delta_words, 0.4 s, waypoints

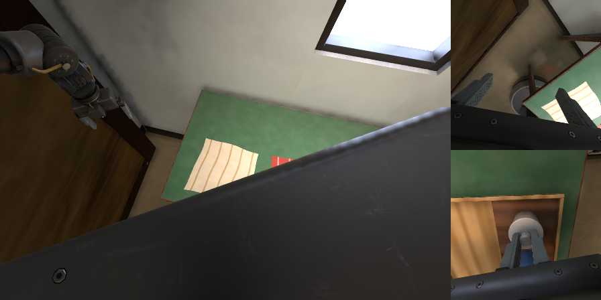R 762 767 201, 0 100 0, 100 0 -6, 18. L -385 608 382, 0 100 0, 94 0 34, 110. Base. Head -20 66. Camera 862, 0 91 41, 100 0 0

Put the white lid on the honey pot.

R left 1 down 10 tipaway 0 close 18 L right 0 B500500501 E500500
